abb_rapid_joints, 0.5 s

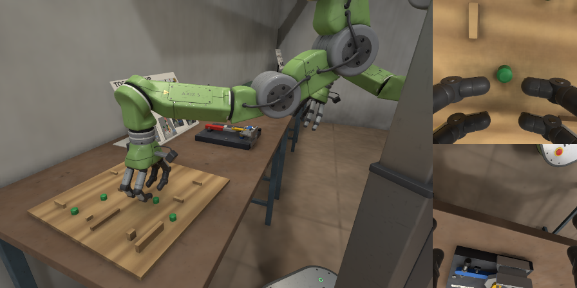R joints -5 -49 65 93 156 122 -8, 370 -97 111, 15 31 -94, -91 42 0, 126, tips 18 -74 147, 18 74 147, -18 74 147, -18 -74 147. L joints 71 -21 66 51 40 -118 -80, 206 568 34, 0 0 -100, -67 74 0, 26, tips 19 21 131, 18 -21 131, -18 -21 131, -18 21 131. Torso joints 796. Base. Camera -330 617 391, 84 -38 -39, -40 -91 1
T_ROB_R: MoveAbsJ [-4.9,-49.4,65.4,93.3,155.7,121.7,-8.1], vmax, fine, tool0;
T_ROB_R: g_MoveTo 126.1;
T_ROB_R: Set_thumb [18.4,-73.8,146.7];
T_ROB_R: Set_index [18.4,73.6,146.7];
T_ROB_R: Set_middle [-18.4,73.6,146.7];
T_ROB_R: Set_ring [-18.4,-73.7,146.7];
T_ROB_L: MoveAbsJ [71.4,-21.3,66.3,50.6,39.8,-117.8,-79.7], vmax, fine, tool0;
T_ROB_L: g_MoveTo 25.8;
T_ROB_L: Set_thumb [18.6,21.2,130.9];
T_ROB_L: Set_index [18.4,-20.7,130.5];
T_ROB_L: Set_middle [-18.4,-20.8,130.6];
T_ROB_L: Set_ring [-18.4,21.0,130.7];
Set_torso [795.9];
Set_base [0.0,0.0,0.0];

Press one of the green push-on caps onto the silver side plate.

T_ROB_L: MoveAbsJ [71.3,-21.0,65.6,50.5,39.4,-117.0,-80.0], vmax, fine, tool0;
T_ROB_L: g_MoveTo 26.1;
T_ROB_L: Set_thumb [18.6,21.1,130.9];
T_ROB_L: Set_index [18.4,-20.7,130.4];
T_ROB_L: Set_middle [-18.4,-20.5,130.5];
T_ROB_L: Set_ring [-18.4,21.1,130.6];
Set_base [-0.1,0.0,0.0];
